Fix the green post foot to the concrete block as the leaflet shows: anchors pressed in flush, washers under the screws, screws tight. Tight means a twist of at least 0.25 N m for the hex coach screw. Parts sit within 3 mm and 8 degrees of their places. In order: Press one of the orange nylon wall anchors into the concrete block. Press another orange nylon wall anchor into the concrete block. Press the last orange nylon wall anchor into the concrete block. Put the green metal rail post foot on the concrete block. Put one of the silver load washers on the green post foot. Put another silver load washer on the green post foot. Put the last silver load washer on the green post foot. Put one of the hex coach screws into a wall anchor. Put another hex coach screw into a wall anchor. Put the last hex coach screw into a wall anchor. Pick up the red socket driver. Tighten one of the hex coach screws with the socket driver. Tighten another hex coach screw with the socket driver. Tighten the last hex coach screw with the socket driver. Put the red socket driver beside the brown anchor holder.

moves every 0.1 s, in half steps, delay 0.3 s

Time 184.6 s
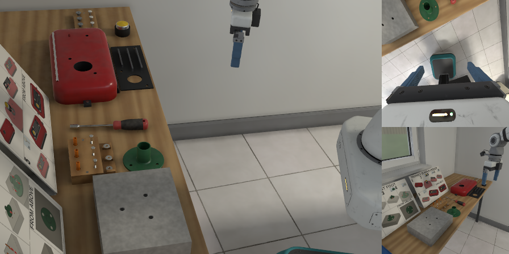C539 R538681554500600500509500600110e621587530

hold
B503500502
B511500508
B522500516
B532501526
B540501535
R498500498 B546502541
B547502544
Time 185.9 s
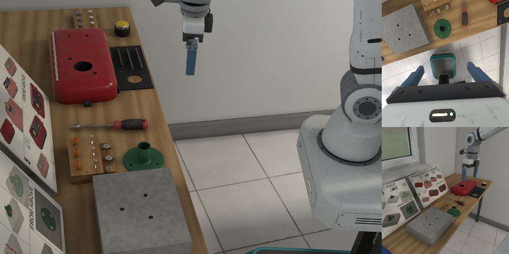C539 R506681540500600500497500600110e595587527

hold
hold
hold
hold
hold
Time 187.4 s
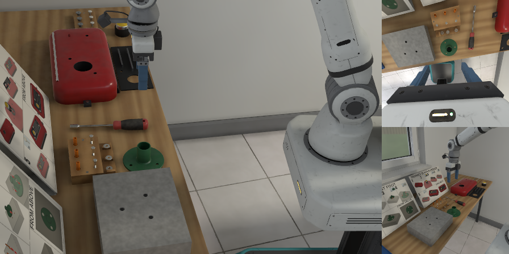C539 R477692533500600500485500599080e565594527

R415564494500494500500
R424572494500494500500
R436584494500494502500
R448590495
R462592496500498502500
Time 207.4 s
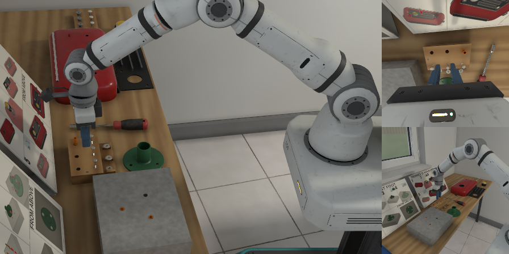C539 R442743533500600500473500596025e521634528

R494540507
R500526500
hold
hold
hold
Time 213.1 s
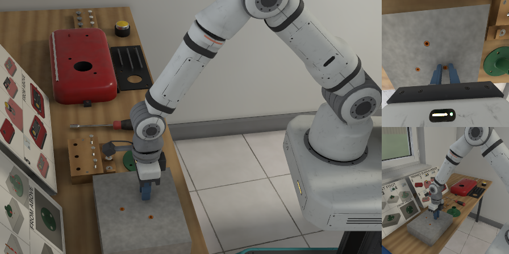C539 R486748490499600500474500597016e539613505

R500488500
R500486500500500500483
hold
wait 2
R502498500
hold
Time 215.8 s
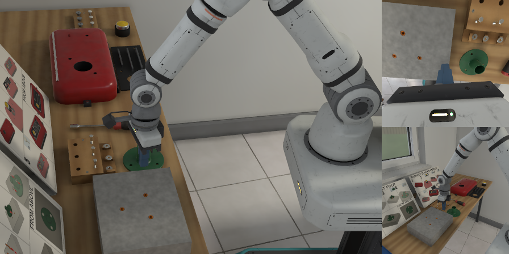C539 R484741512500600500457500590000e542609516

R489512586502480500540
R491526561500486500537
R495534534502492500500
R497534514
R502522502
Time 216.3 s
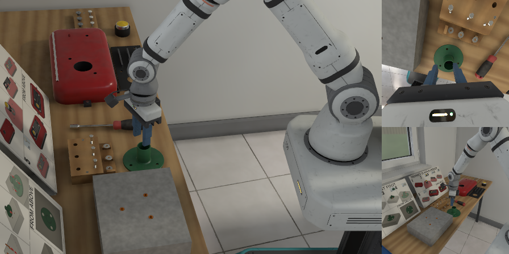C539 R481742536500600500440500580041e540611530

R500508500500500500500
hold
hold
hold
R507506497500498500500
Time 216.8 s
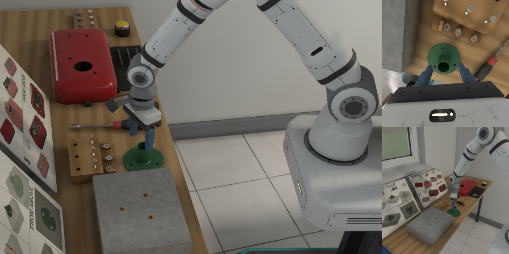C539 R480748539500600500438500578065e536614532

R511514498500496500500
R509526498
R504534499500498500500
R500534500
R500526500
R500514500
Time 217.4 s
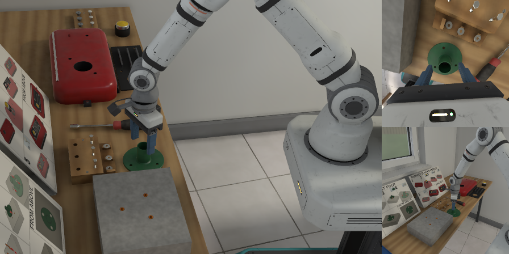C539 R481752539500600500437500577065e535615532

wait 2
R500500500500500500460
R500500500500500500460
R500500500500500500460
R502498500500500500460
R502500500500500500460
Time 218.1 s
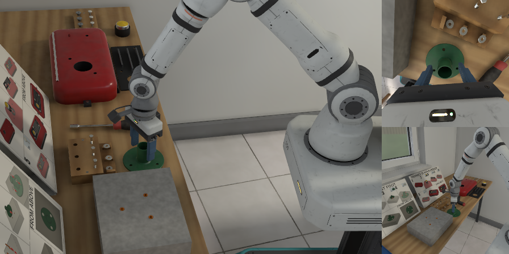C539 R481756539500600500436500577065e532619533

R500500500500500500460
R500500500500500500490
R500500500500500500490
R500498500500500500490
R500482500
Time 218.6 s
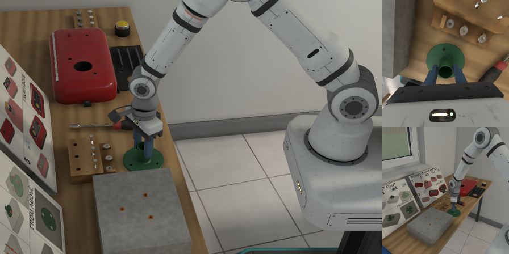C539 R482756539500600500436500577037e532619533

R500462500
R500430500
R501408496
R501406476500504500500
R503422449500510500500
R503450419500518500500
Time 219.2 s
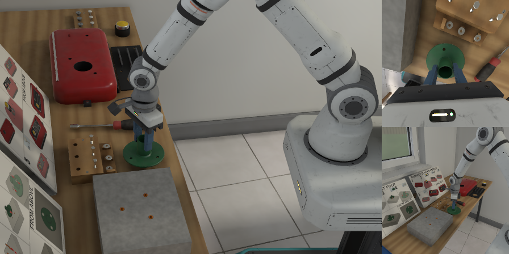C539 R482747539500600500436500577037e536615532

R503472400500522500500
R504486390500522500500
R502488388500522502500
R504488388500524502500
R504488386498524500500
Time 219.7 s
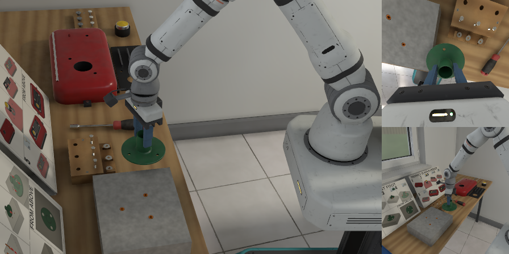C539 R482734525500600500445500584037e545606524

R504488386498522500500
R504490390500522500500
R504500407500520500500
R504512427500516500500
R501526459
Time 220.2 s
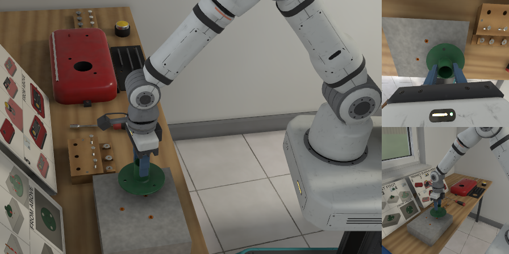C539 R483731493500600500464500593037e547606510

R500530484
R500522498
hold
hold
hold
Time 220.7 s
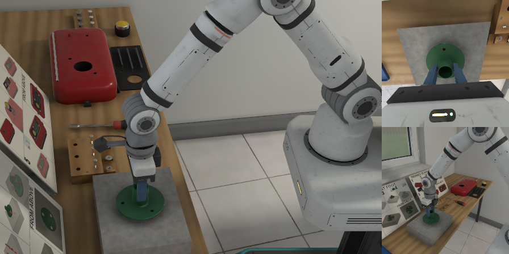C539 R484737480499600500473499596037e545609501

hold
R500500500500504500500
R500506500
R500510500498504502500
R500510500
R502504500500500500500
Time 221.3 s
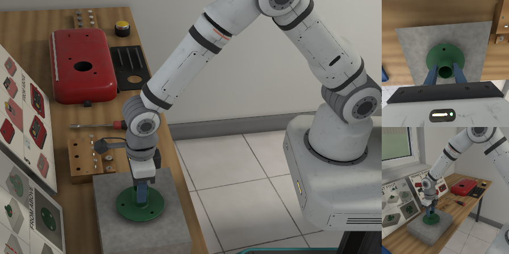C539 R484738480499600500474499597037e544610501

R502500500
hold
hold
hold
R500502500500500500516
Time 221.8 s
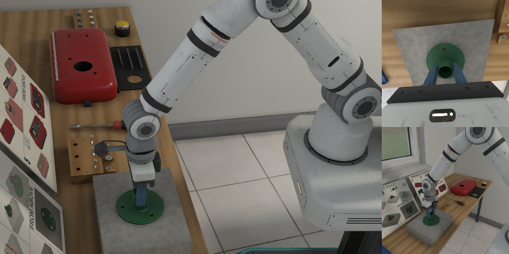C539 R484740480499600500475500597037e543611501

hold
hold
hold
R502498500
hold
R500490500
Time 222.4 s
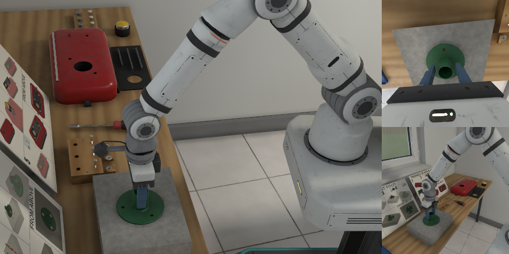C539 R483740480499600500475500597053e543611501

R500474500
R499458504
R498446508
R489452524
R477468550
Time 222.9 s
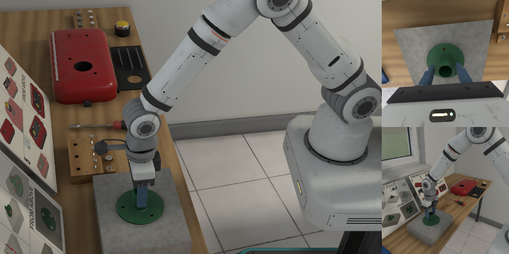C539 R484738480499600500475500597053e544610501

R465488576
R458500591
R456506597500500500475
R456506599
R453506600
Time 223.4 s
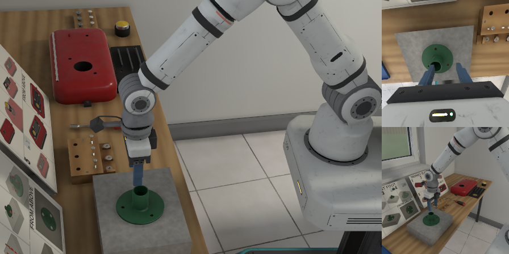C539 R479729489499600500475500597053e547607507

R454506598
R454508598
R456512597
R460530590
R465556574502498500500
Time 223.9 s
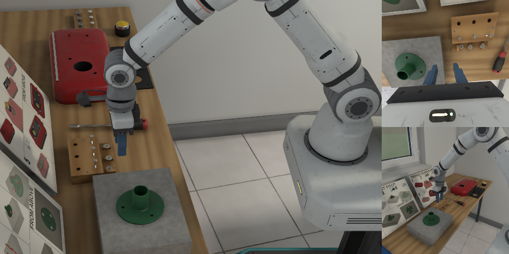C539 R468730514500600499475500597035e540611519

R474582552
R486596528
R495596511
R500582502
R500562500
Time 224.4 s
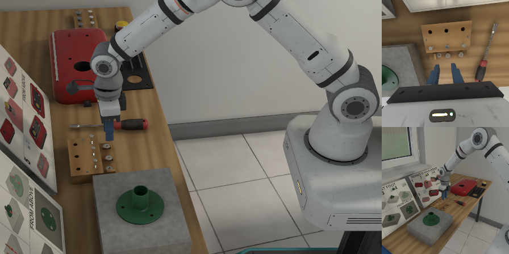C539 R459741534500600500474500597028e530621529

R500544498
R500528498
hold
hold
hold
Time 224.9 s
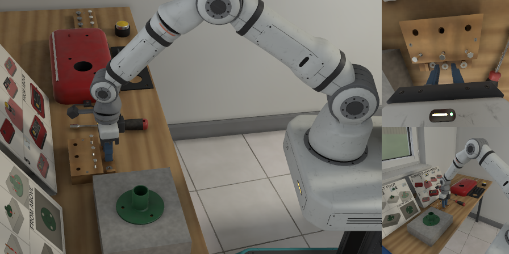C539 R458760536500600500474500597028e522633530

hold
R500500500500500500484
hold
hold
hold
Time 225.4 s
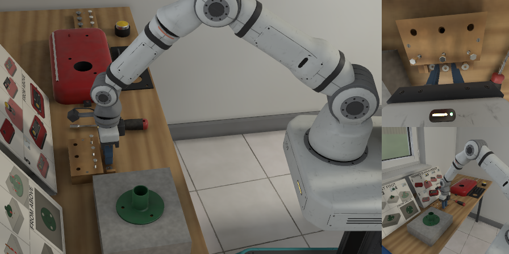C539 R458762536499600500474499597028e521634530

R500496500
R500480500
R502460500
R503432497
R505412487500496500500
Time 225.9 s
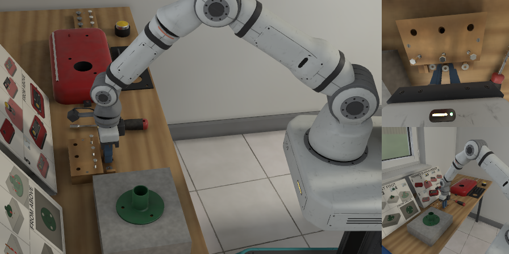C539 R458761536499600500474499597017e521634530

R510410463500490500500
R518422436500482500500
R526446411500476498500
R527464397500472498500
R530474392498472498500
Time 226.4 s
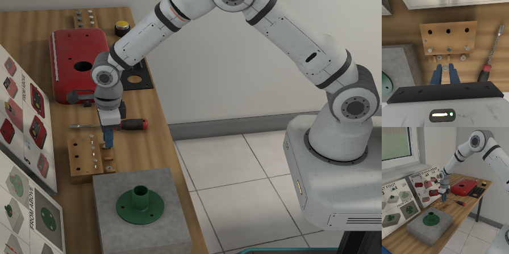C539 R459743531499600500470499595017e528623528

R530476392498470500500
R530474390498470500500
R530476390500470500500
R528476391500472500500
R529480398500472500500
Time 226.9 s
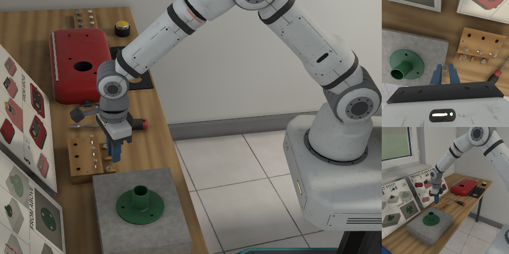C539 R465735508499600500450499587017e536615515

R523498415498476500500
R518522438498482500500
R507550469
R503562488
R500558500
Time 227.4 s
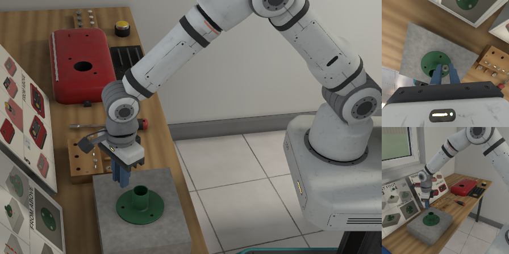C539 R472730482499600501430499572017e542612503

R500542500
R500522500
hold
hold
hold
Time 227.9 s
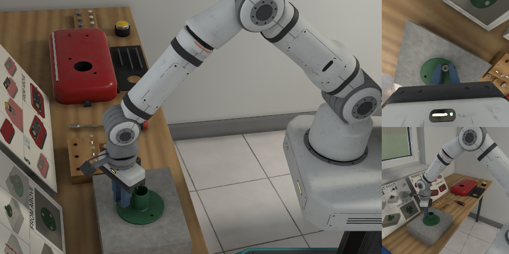C539 R473744477499600500428500569017e537618499

hold
R500506500
R500512500
R500516500
R500516500
hold
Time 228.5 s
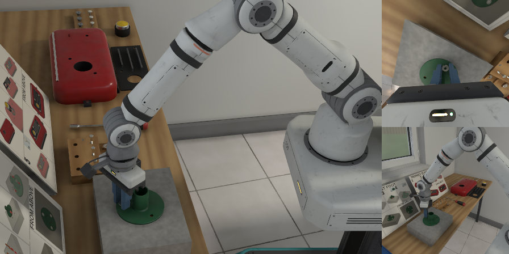C539 R474744477499600500428500569017e536619499

R500504500
hold
hold
R500500500500498500510
R500500500500498500506
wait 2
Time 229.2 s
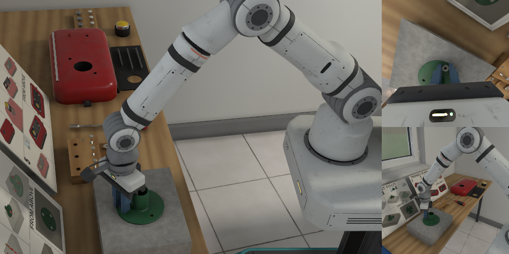C539 R473747477499600500428500569017e535620498

R500490500
R502472500
R502444500500502500500
R502418502
R497416516500504500500
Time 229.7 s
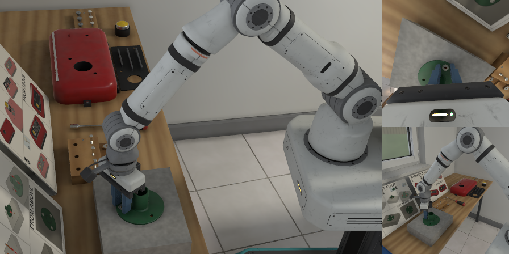C539 R473746477499600500427500569023e535620498

R490440537500508500500
R482476566500514500500
R474502591500520500500
R472516609500524500500
R471520612500526500500
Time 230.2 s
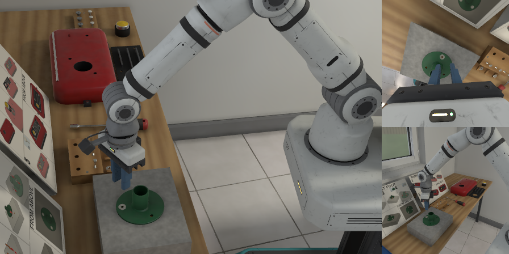C539 R473730481499600500430499571023e542612503

R471520612500526500506
R471522612502526500500
R471522614502526500500
R469520614502524500500
R471522612500524500500
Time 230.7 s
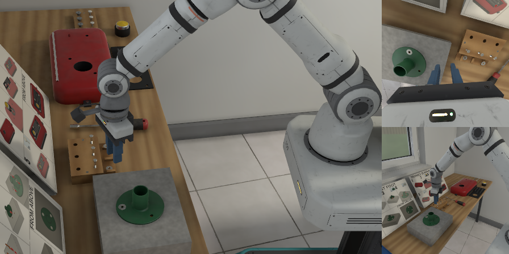C539 R465734509499600499447500585029e537614515

R470524610500526500500
R474540601500524500500
R477564585502518500500
R485582558502512500500
R492586529
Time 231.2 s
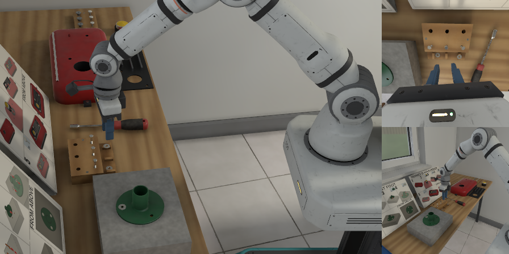C539 R458740538499600500467500595029e531620530

R498572508
R500554500
R500532500500502500500
R500514500
hold
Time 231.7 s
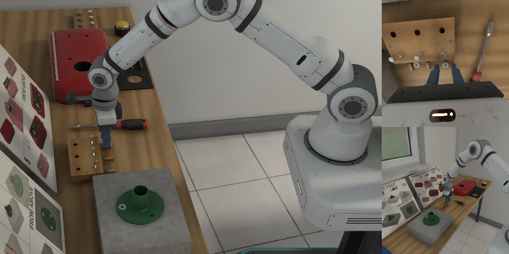C539 R455759548500600500474500597029e522634537

hold
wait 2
R500500500500500502484
hold
R502498500500500500500
R500498500
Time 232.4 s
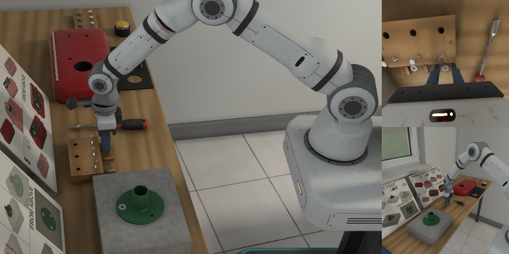C539 R455762548500600500475500597029e520637537

hold
hold
R500490500
R502474500
R502448500
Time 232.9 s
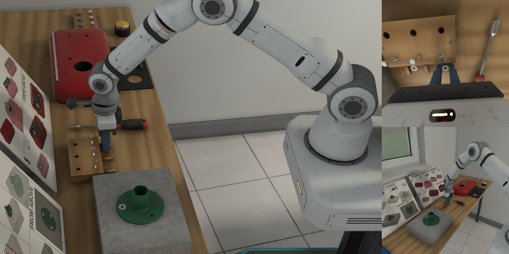C539 R455762548499600500475500597017e521636537

R502424500
R501406496
R506400489500502500500
R515410470500506500500
R527426444500510498500
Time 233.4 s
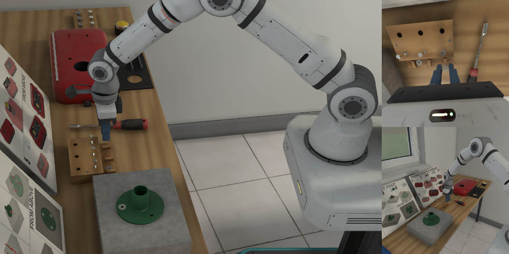C539 R455752548499600500475500597017e524631537

R538450422500512498500
R545472407500516500500
R548488402498518500500
R548494400498518500500
R548496400498516500500
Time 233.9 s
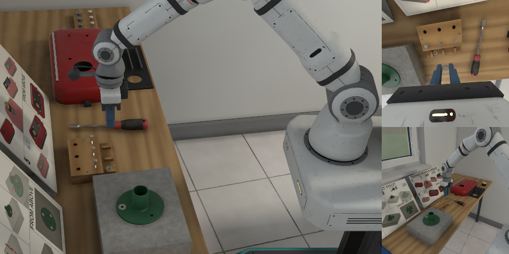C539 R461731536499600501482499598017e534616531

R548494400500518500500
R548494400500518500500
R547494400500518500500
R547496400498516500500
R548496400498516500500
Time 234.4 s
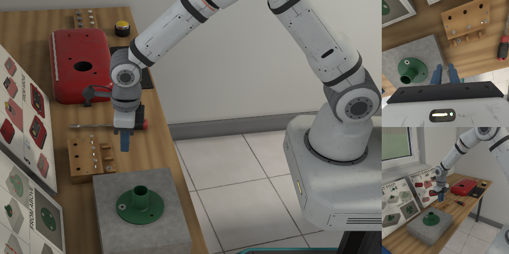C539 R473730510499600501498499600017e542609518

R548494400498518500500
R548494400498518500500
R542506413498516498500
R533528434500510498500
R519548459500506500500
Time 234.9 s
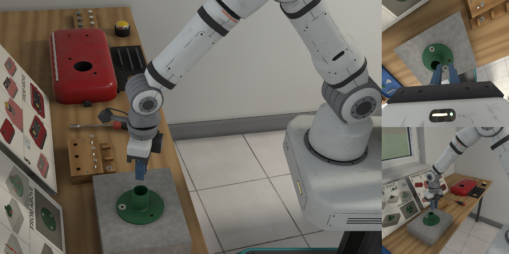C539 R485728485498600500513500599017e549605506

R508562481
R501560496
R500548500
R500530500
hold
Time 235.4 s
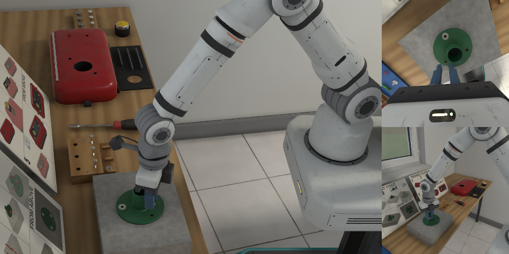C539 R491738472499600500520500598017e548608497

hold
hold
hold
hold
R500508500
R502514500500500498500
